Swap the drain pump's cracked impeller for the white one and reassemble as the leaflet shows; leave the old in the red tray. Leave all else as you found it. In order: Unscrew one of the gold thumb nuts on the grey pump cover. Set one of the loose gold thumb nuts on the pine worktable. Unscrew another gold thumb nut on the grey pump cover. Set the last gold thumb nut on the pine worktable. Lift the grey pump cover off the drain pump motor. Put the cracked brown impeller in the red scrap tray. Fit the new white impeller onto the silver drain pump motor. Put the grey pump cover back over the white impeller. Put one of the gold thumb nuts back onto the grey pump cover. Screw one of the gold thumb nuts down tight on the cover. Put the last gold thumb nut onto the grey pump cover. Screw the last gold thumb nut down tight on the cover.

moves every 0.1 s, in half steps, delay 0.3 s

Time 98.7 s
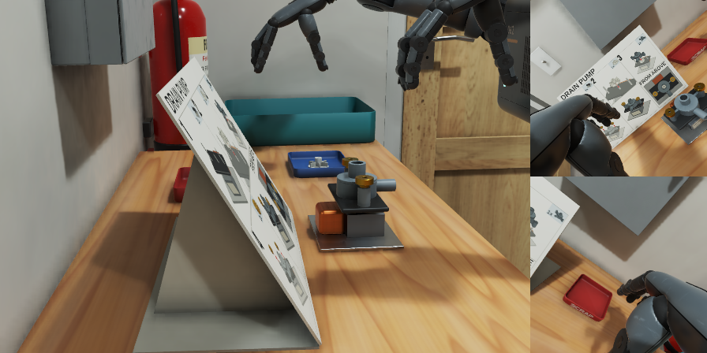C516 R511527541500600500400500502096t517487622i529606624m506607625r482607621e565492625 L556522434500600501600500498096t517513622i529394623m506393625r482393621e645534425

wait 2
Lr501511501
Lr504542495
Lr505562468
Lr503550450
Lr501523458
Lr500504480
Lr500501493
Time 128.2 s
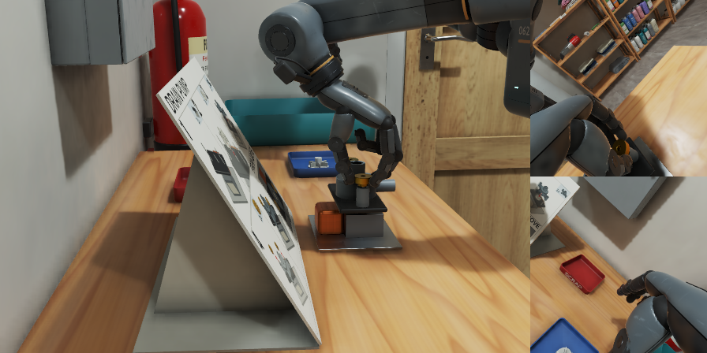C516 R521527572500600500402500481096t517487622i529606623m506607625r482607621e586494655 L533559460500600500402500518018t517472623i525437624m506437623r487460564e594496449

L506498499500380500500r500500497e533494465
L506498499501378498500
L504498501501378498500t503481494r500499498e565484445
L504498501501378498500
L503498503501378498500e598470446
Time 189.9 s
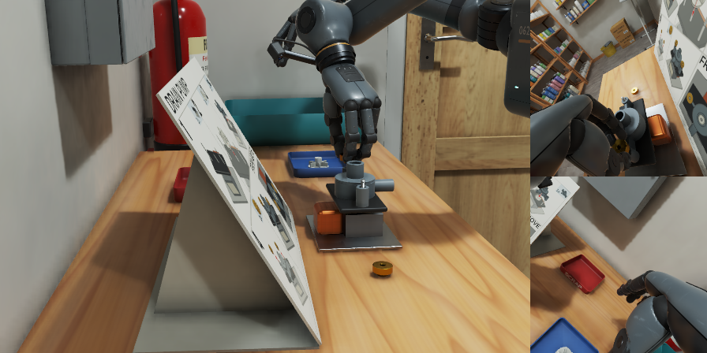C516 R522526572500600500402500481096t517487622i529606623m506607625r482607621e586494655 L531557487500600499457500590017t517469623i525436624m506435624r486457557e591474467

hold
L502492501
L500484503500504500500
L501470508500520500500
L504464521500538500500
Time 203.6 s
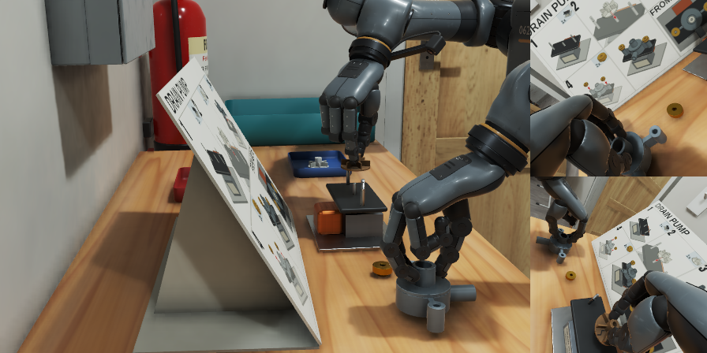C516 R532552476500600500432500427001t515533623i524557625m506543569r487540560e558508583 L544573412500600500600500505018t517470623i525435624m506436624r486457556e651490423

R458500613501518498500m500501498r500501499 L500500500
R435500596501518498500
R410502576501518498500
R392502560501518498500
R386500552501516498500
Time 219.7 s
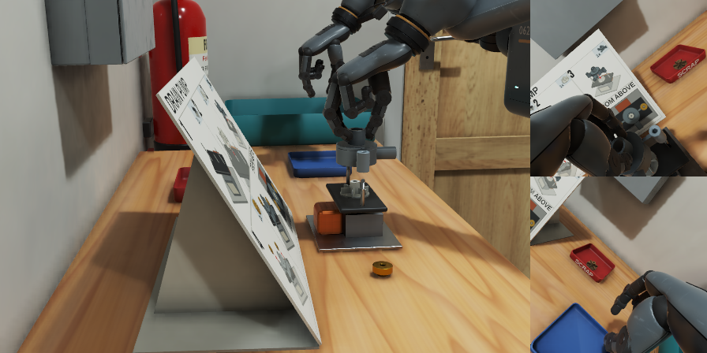C516 R527542572500600500402500481013t517526624i525567625m506544575r487540566e589497658 L534546475500600500600500505018t517470623i525436624m506436624r486457556e635481428

L498510499
L501508498
L501508498
L501510498500498500500
R500500497 L498508499
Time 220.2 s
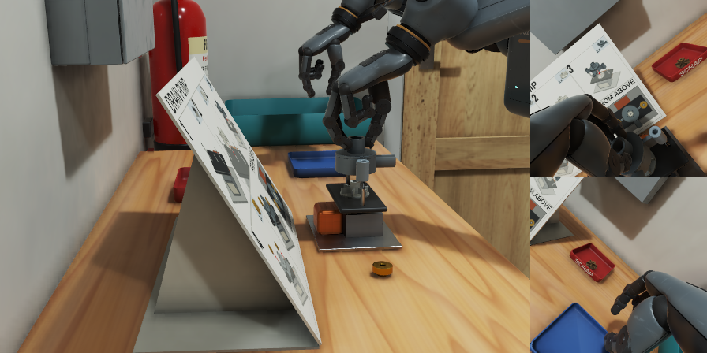C516 R527542572500600500402500481013t517526624i525567625m506544575r487540566e589497659 L534550475499600502600501507018t517470623i525436624m506436624r486457556e635482427

L500502500
hold
hold
L500512500
L500524500
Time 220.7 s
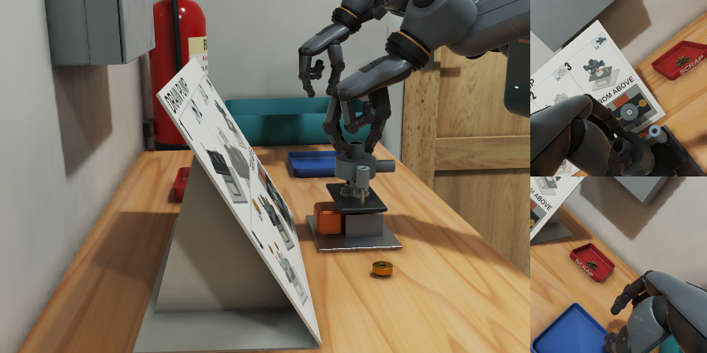C516 R527542572500600500402500481013t517526624i525567625m506544575r487540566e589497658 L534551475499600502600501508018t517470623i525436624m506436624r486457556e634483427

L498530499e492502501
L498528499t502488497i500506498m500505498
L501522498t500496499i500502499m500502499
L501516498t500501500i500499500m500499500
Lt500501500i500499500m500499500
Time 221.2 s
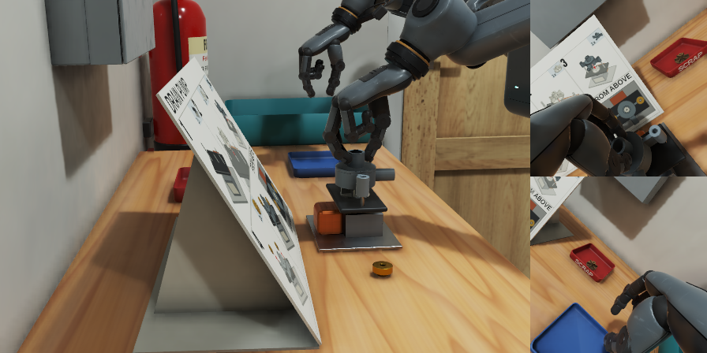C516 R527542572500600500402500481013t517526624i525567625m506544575r487540566e589497658 L534556475499600502600501508018t517470623i525435624m506436624r486457556e633483427

Lt500501500i500498500m500498500
Lt500502500i500498500m500497500
Lt500506500i501495500m500494500r500501502
L500492500t500507500i501494500m500493500r500501505
L502482501r500501505
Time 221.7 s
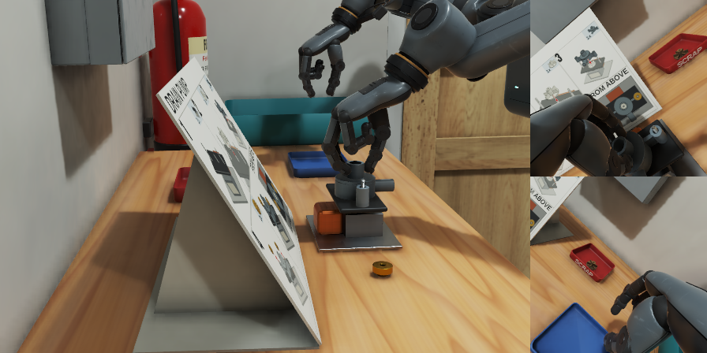C516 R527542572500600500402500481013t517526624i525567625m506544575r487540566e589497658 L534559475499600502600501508022t517472623i525433624m506435624r486457556e632484427

L502466501r500501505
L502458501r500501505
L500470500r500501505
L500490500
hold
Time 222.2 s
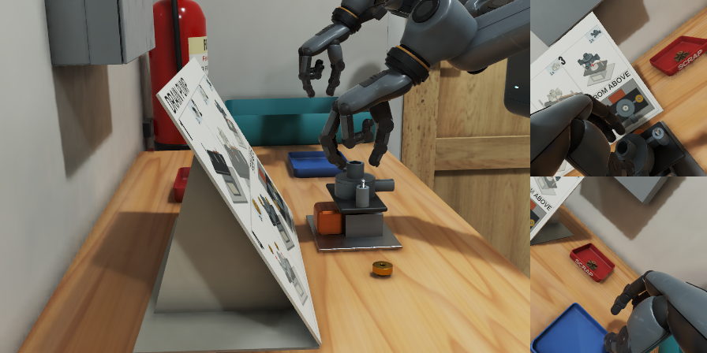C516 R527542572500600500402500481013t517526624i525567625m506544575r487540566e589497658 L534555475499600502600501508036t517479623i526427624m506427624r487459562e634483427

hold
L502500481500496500500
L506500458500490500500
L510500431500480500500
L512500409498474499500
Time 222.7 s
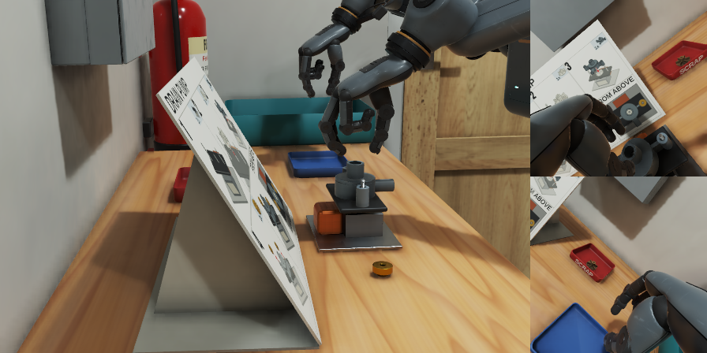C516 R527542572500600500402500481013t517526624i525567625m506544575r487540566e589497658 L534552475499600502600501508037t517480623i526427624m506427624r487460567e635483427

L514500393500470497500e539506493
L514504388500468497500
L511524398498466499500
L510550415498464499500
R500500500 L505570450498468499500
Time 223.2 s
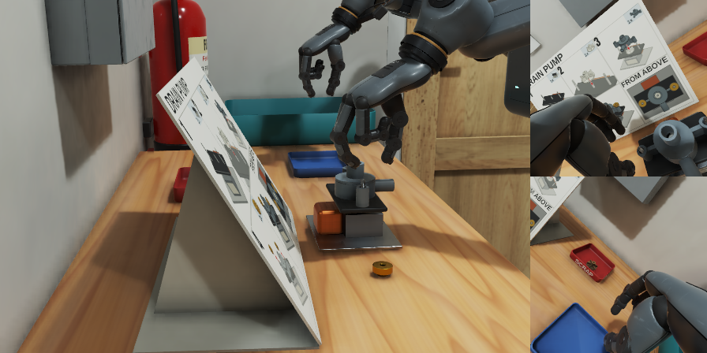C516 R527542572500600500402500481013t517526624i525567625m506544575r487540566e589497658 L536552455499600501596500526037t517480623i526427624m506427624r487460567e643485425

L501582483497474500500
L498570499497484500500
L499550502
L500526503
hold
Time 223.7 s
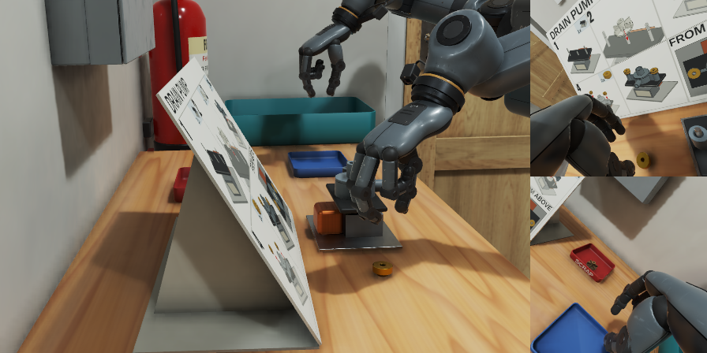C516 R527542572500600500402500481013t517526624i525567625m506544575r487540566e589497658 L537566437500600500585500553037t517480623i526427624m506427624r487460567e642488424

L500500500
L500500500
L500502500
L500518500e493496502
L500532500
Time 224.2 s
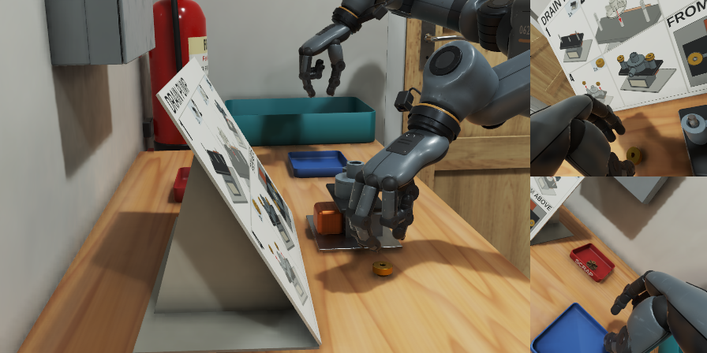C516 R527542572500600500402500481013t517526624i525567625m506544575r487540566e589497658 L537572437500600500583500555037t517480623i526427624m506427624r487460567e639490424

L500534500
L500530500t500498500i500502500m500502500
L502526501t500493500i499507500m500507500
L500522500t500498501i500502501m500502501
L500514500t500495500i500501500m500501500r500500499
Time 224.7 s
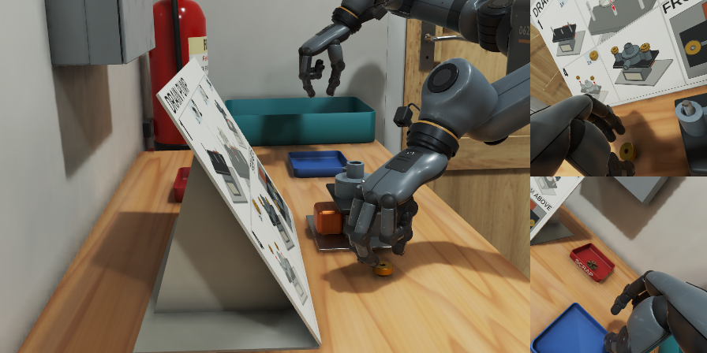C516 R527542572500600500402500481013t517526624i525567625m506544575r487540566e589497658 L537579437500600500583500555037t517480623i526427624m506427624r487460567e637490424

L500504500t500499500i500502500m500501500r500501500
Lt500496500i499506500m500505500
Lt500496500r500500501
Lt500496500i500504500m500505500
Lt500497499i500503499m500501499
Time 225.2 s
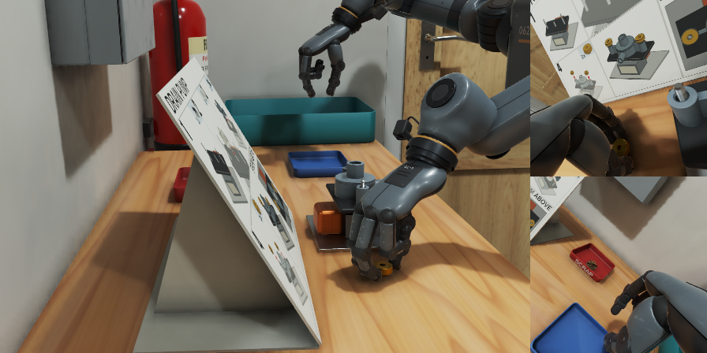C516 R527542572500600500402500481013t517526624i525567625m506544575r487540566e589497658 L537582437500600500583500555026t517474623i525432625m506431624r487460566e635492424

L500496500500498500500t501490497i500506498m500504498r500500497
L500478500t502483495i499509497m500507497
L500458500500494500500t502482494i499509497r500500497
L502438501500472500500i499510497m500508497r500500497
L503422503500448500500t502483495r500500497
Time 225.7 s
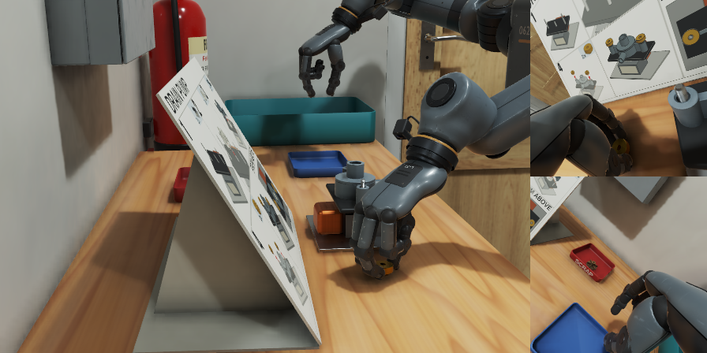C516 R527542572500600500402500481013t517526624i525567625m506544575r487540566e589497658 L537582437500600500583500556018t517471623i525436624m506436624r487460565e635492424

L501408506500428500500r500500497e468468518
L498404509501414498500r500500497e450458527
L496414520501408498500e430460536
L495432537501408498500r500499497e415466544
L489454561500408497500e399472557
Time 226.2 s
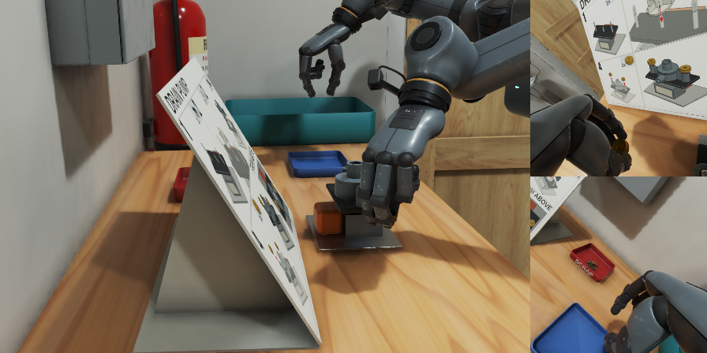C516 R527542572500600500402500481013t517526624i525567625m506544575r487540566e589497658 L537562437499600500552500585017t517470623i525436624m506436624r487460561e634487426

L484476580501408496500e392482570
L481494593501410496500r500499499e393488581
L484506590500418497500e409480591
L490520556500442497500e438482573
L496530520500468500500e468492543
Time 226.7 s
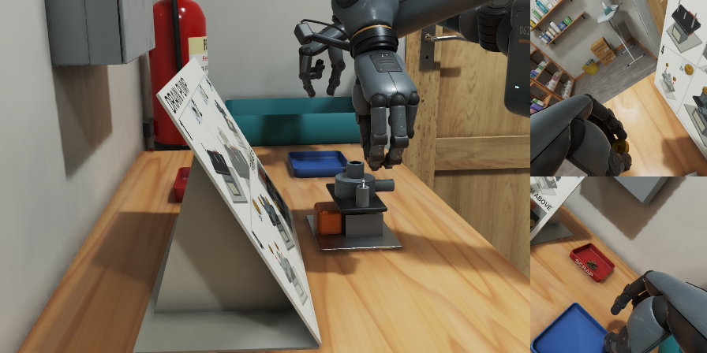C516 R527542572500600500402500481013t517526624i525567625m506544575r487540566e589497658 L535549451499600501470499595017t517470623i525436624m506436624r487459557e612479439

L499524502500488500500e486500517
Le495500506
hold
L502498501
L502500501
